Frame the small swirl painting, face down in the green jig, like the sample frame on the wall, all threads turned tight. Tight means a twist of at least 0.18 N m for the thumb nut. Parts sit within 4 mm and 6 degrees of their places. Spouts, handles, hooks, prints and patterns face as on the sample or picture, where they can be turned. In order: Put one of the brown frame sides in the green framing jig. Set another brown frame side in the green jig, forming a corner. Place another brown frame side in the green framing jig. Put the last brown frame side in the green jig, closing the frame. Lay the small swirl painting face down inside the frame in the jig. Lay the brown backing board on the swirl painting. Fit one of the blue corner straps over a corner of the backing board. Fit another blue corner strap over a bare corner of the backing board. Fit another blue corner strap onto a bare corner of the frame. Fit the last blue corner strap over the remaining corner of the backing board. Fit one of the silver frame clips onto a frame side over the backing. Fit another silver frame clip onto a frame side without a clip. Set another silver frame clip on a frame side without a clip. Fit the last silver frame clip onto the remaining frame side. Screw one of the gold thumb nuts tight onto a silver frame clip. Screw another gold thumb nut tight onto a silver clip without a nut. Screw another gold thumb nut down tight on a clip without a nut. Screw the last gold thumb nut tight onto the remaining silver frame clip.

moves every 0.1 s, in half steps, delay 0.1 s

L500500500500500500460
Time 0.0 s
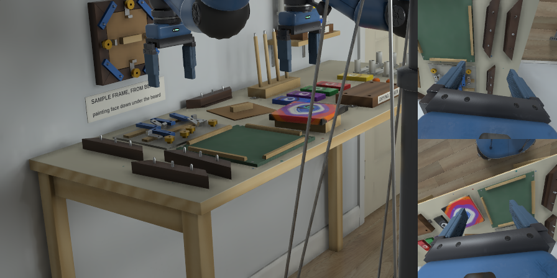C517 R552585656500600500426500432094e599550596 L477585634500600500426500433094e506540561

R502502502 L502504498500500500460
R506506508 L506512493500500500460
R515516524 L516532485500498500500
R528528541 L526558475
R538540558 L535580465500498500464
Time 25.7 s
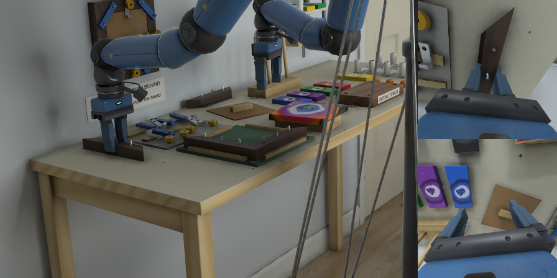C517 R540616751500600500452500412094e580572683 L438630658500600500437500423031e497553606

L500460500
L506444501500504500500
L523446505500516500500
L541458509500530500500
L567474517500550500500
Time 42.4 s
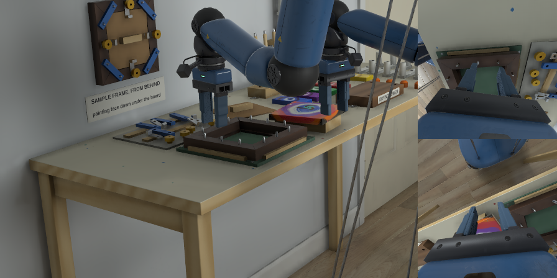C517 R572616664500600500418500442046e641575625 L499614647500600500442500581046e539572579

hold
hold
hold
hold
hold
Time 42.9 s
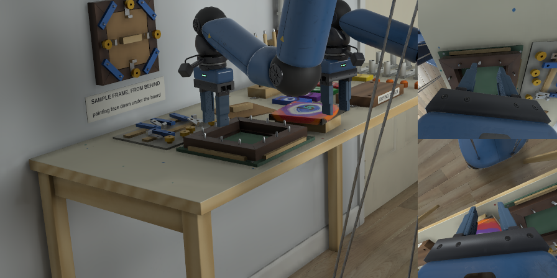C517 R573615663500600500418500442046e641575625 L500614646500600500442500581046e539572578

R507498504504496501484 L501498499500492500520
R515498510511492503500 L506498494500482500500
R529498522527480505500 L510498490500464500500
R542498532542468506500 L513496487500444500500
R545500537554458506500 L516496485500430500500
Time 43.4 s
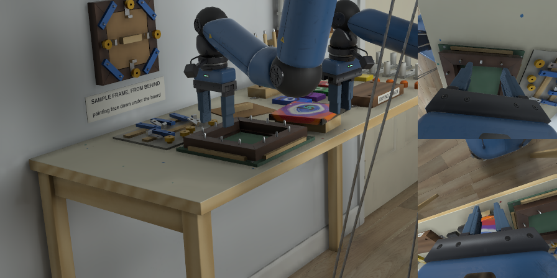C517 R578615667496599515425507434030e646573622 L501614645500600500426500568066e540572578

R540500536561450505500 L517496483500424500500
R529502530565446504500 L517494483500420500500
R515502521566446502500 L516496482500420500500
R504504513565448501500 L514496483500420500500
R496506507562450501500 L516496485500418500500
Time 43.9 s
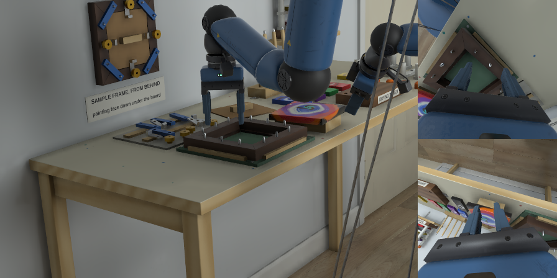C517 R586616675475576560461549422030e675562618 L506612640500600500400500500066e543573573

R489508503561450500500 L516496485500420500500
R483508497559452498500 L516498485500422500500
R479510490557456498500 L516498485500428500500
R475510485557458498500 L512496486501438499500
R469510483554460498500 L507498490501458499500
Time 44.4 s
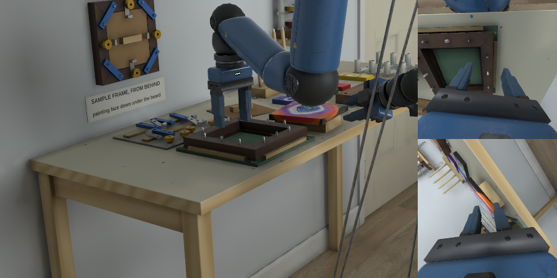C517 R582618674444537574492586450030e684557637 L510611636499600500425499434066e546575568

R466512480552462497500 L504500496500476500500
R468514478548468495500
R472514480538474494500 L501498499
R479508484526482495500
R489504491514490497500
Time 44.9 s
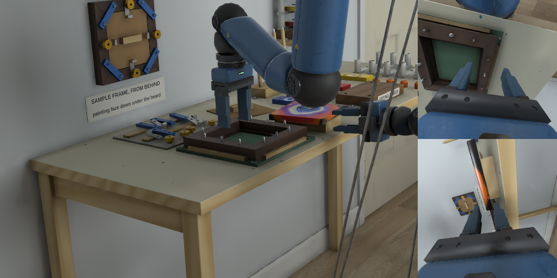C517 R573622669424510564505599491030e677561637 L511611635500600500436500423066e547575567

R496502496
hold
hold
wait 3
R500498500
hold
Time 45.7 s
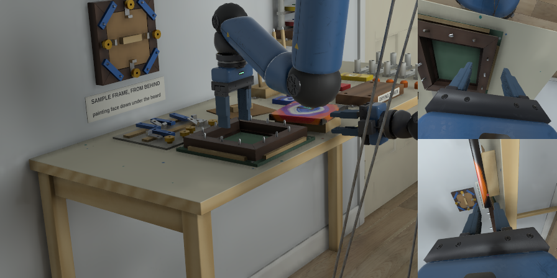C517 R572623668422508562506600495030e676562635 L511611635500600500436500423066e547575567

R500498500
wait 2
R496500501
R490500504
R480500511501500499500
R474502517
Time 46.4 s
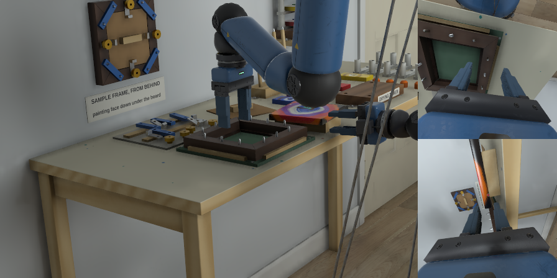C517 R571623669422508562506600495030e675563632 L511611635500600500436500423066e547575567

R476502518
R477502517
R479502515
R483502514500500500482
R489500511 L500500500
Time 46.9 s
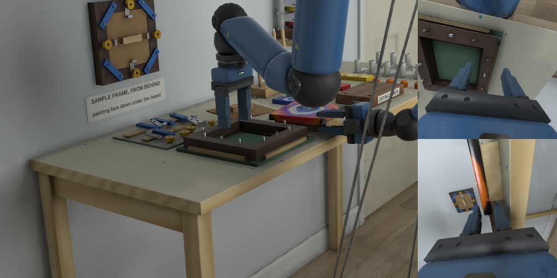C517 R564623674422508562507600495030e669566622 L511611635500600500436500423066e547575567

R493500507
R497500503
hold
hold
hold
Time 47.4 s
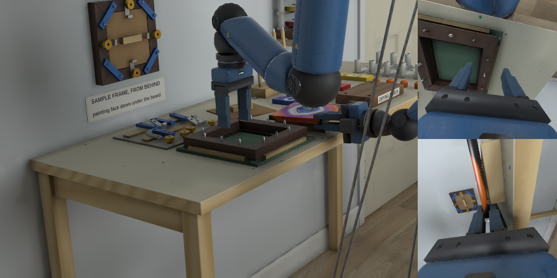C517 R563623675422507562506600496014e666566620 L511611635500600500436500423066e547575567

hold
hold
R500492500
R500484500501500499500
R500476500510500493500
R500472500523498483500
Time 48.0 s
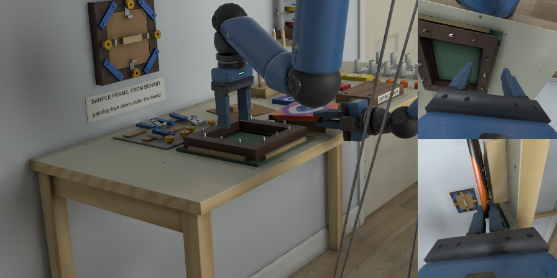C517 R563621675422507562507600497014e667566620 L511611635500600500436500423066e547575567

R499478499541496474500
R500488500556496465500
R500494500564498460500
R500494500566498459500
R499496499566498459500
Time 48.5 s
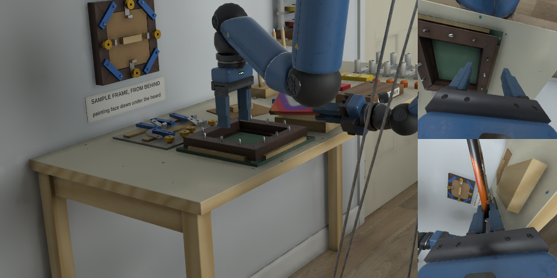C517 R563617675422502562535584542014e668565620 L511611635500600500436500423066e547575567

R500496500566500459500
R500496500564502457500
R500496500566504456500
R500498500566504456500
R500498500563504456500
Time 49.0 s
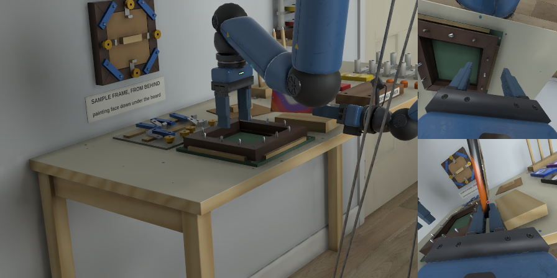C517 R563616675422496562560524577014e667566620 L511611635500600500436500423066e547575567

R500498500563504456500
R500496500564504454500
R500496500564506454500
R500496500563506456500
R500496500563506456500
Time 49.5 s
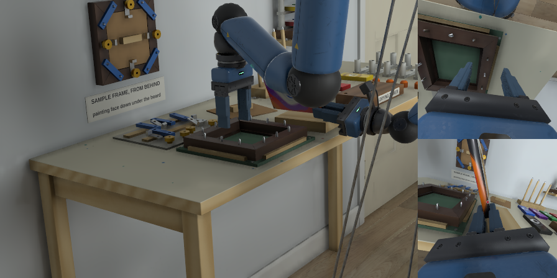C517 R563616675422492562557452566014e666567620 L511611635500600500436500423066e547575567

R500498500562508454500
R500498500562508454500
R500498500562508454500
R500498500557508456500 L504498504
R501498499550506463500 L511498514
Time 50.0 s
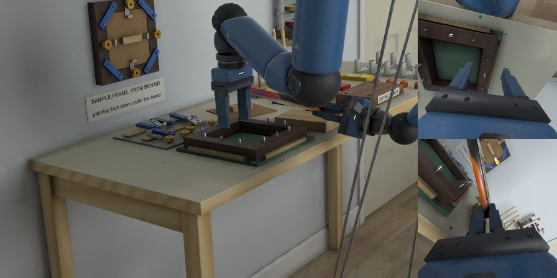C517 R563615675422490562527406519014e665567621 L511611635500600500436500423066e547575567

R501498499536504474500 L525496531500502500500
R500498500520502486500 L540494547500502503500
L553494560500504503500
R501500501501500499500 L558494569500504503500
L561492572500504503500
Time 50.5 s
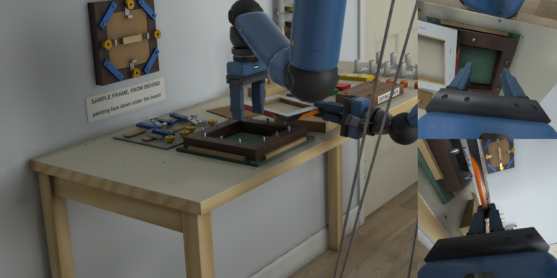C517 R563615675422490561510401496014e665567620 L521610647498600500434498425066e547574573

L561492572501504504500
L561492572503504503500
L558492569501504501500
L551492562501504501500
L543494550501504501500
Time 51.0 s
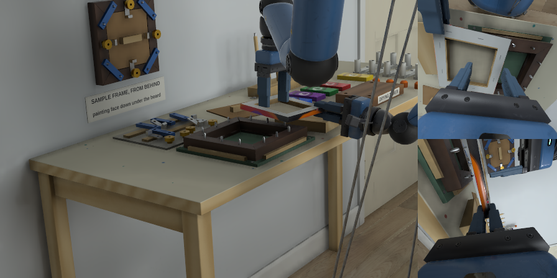C517 R563615675422490562510401496014e665567620 L537608666494600500432496427066e549570588

L529496533
L514498517
L504498507
hold
hold
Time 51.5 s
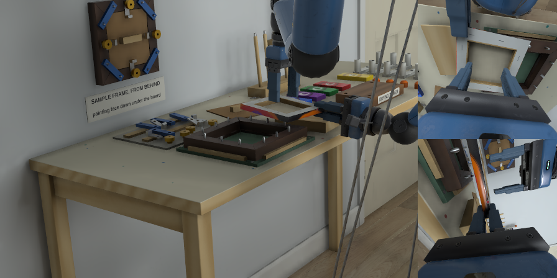C517 R563615675422490561510401496014e665567620 L543607673494600501431496428066e551567595

hold
hold
L499506499501502504500
L497514497504502504500
L497522497504500504500
L496524499503500503516
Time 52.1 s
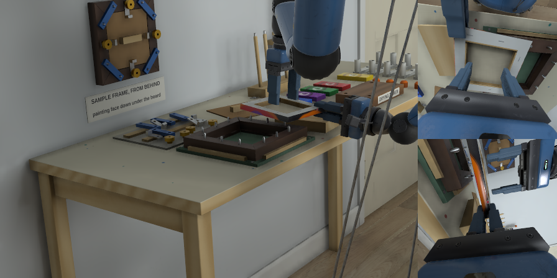C517 R563615675422490561510401496014e665567620 L542610673492600503430496428066e551567593

L499520499
L500514500
hold
L500502500
hold
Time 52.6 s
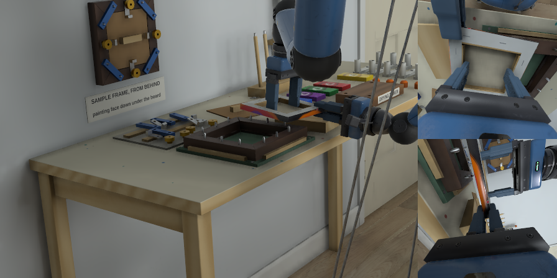C517 R563615675422490561510401496014e665567620 L542614673491600503430496428078e551568592

hold
hold
hold
R500498500500500500517
hold
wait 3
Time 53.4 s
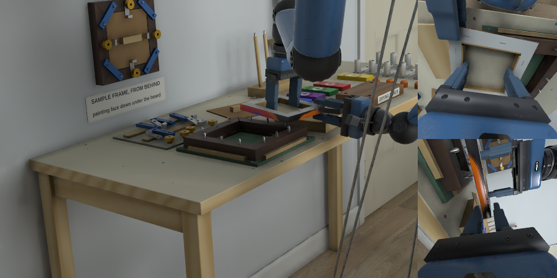C517 R563615675422490561510401496032e665567620 L542614673491600503430496428078e551568592

hold
R504500496500500500504 L500498500
R510502490
R521502482
R534502472499500501500
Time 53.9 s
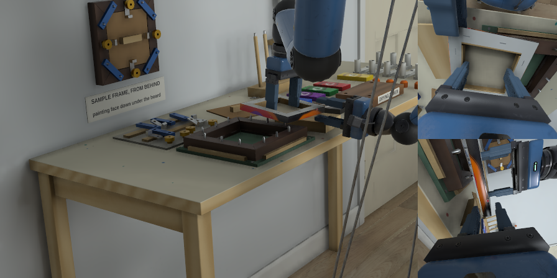C517 R564615674422490561510401496036e666567621 L542614673491600503430496428078e551568592

R540500472490504504500
R536494485477508508500
R525490500464512512500 L497500500500504500500
R513484513454518516500 L492500497500510500500
R505482520447524518500 L482498490497526500500
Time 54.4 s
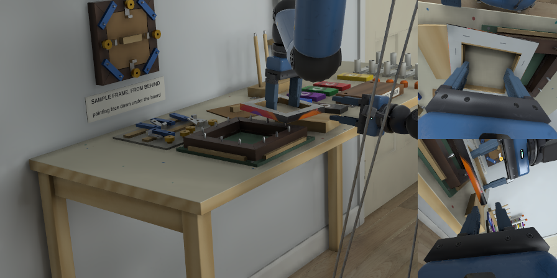C517 R573614670427498568517403516036e675562641 L541614673491600504429496430078e551568592

R504482521443528519500 L468498481494548497500
R504484521443530519500 L461500477493566496500
R504486521443532519500 L462500478492580497500
R504488521442536520500 L466500483493586498500
R503490520443538522500 L472502485496588499500
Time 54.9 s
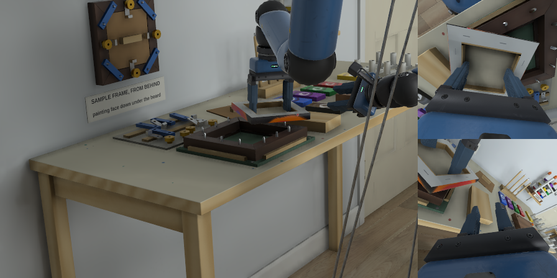C517 R574609676446527579544428554036e678560641 L533614668495600502402496480078e548569589

R501492521443542522500 L476502487496588499500
R501494521443546522500 L480502488496588501500
R498494518443548522500 L482502490496588501500
R497496520444552523500 L483502491497590500500
R494498520444554523500 L485502493497588500500
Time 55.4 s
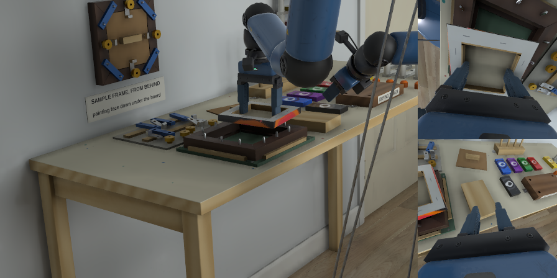C517 R574607681470561573580474555036e672564627 L527615664497600501420497560078e546570587

R493500521446558522500 L483502491497588500500
R490502521447560520500 L483502491497588500500
R487504521449564522500 L483502491497588500500
R486506522452568519500 L482502490497588500500
R483508522453570515500 L482502490499590499500
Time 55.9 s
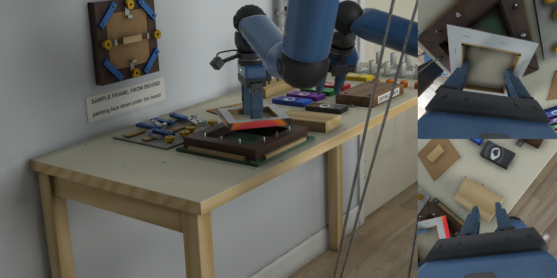C517 R572608688489588547599511504036e649573622 L522615662499600501492499600078e544570586

R478510524455572513500 L483502491499586499500
R474514528456574512500 L485502493499580499500
R473516529460570508500 L489502494499564499500
R474516528466564502500 L493500496500542500500
R478514521475552500500 L497498497500522500500
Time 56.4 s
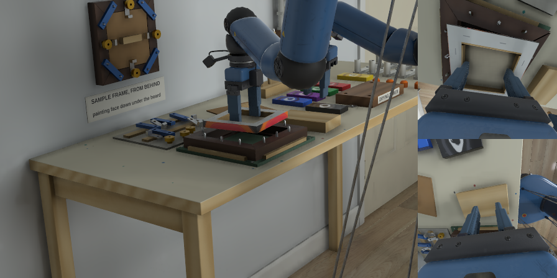C517 R565612695499599511577508436036e624576636 L518616660500600500559500581078e543570585

R486510511486532500500 L499498499
R494504506493516501500
R499500501
hold
hold
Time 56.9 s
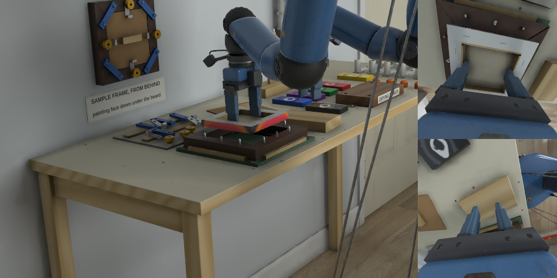C517 R562613698500600500561500421036e617575643 L517616660500600500564500577078e543570585

hold
L500506500
L500512500
L500522497501500501500
L500528497
L501530499
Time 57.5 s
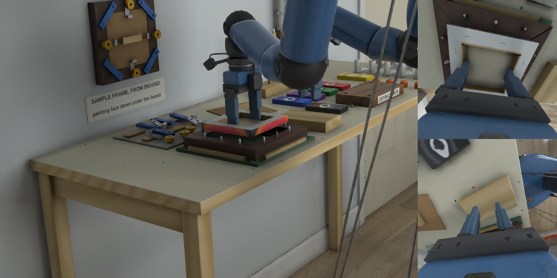C517 R562614698500600500561500421036e617575643 L517619660500600500564500577078e543570585

L500524500
L500522500
L499520501
L500514500
L500508500
